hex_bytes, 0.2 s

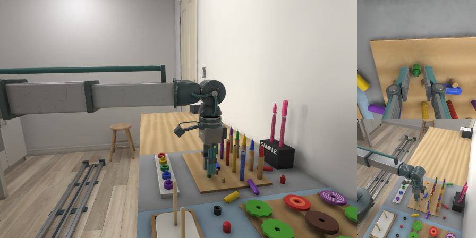R 89 281 561, 0 100 0, -18 0 98, 22. Base. Camera 1141, 0 22 98, 100 2 0

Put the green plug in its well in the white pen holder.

800800805800800800FFF800800800
